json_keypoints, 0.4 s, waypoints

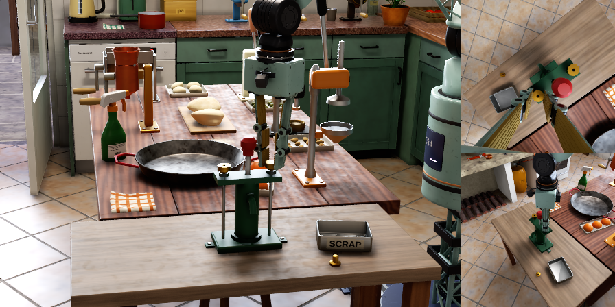R 763 434 982, 0 0 -100, 72 -70 0, 29. Camera 1191 2127 1562, -18 -93 -31, -98 19 1
{"arm": {"points": [763.3, 433.2, 1101.6, 745.8, 450.7, 981.6, 780.6, 416.7, 981.5]}}

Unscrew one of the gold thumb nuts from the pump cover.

{"arm": {"points": [762.5, 432.0, 1101.6, 742.7, 456.3, 981.7, 782.2, 408.5, 981.5]}}
